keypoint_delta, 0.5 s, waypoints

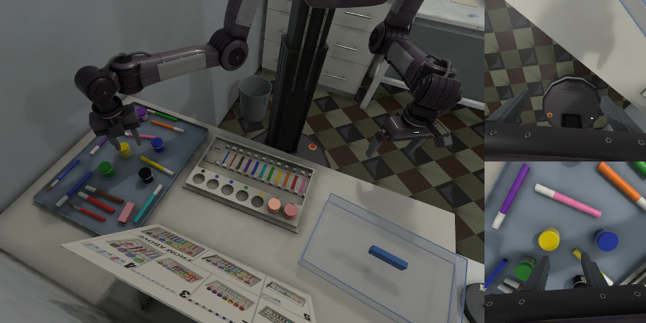R -320 593 478, 1 100 0, 94 -1 33, 47. L 431 572 447, 0 100 0, -99 0 -14, 110. Base. Camera 670, 2 82 58, 100 -2 0

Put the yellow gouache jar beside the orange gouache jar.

R466501515498500504501500495 L501500500499500500499501500
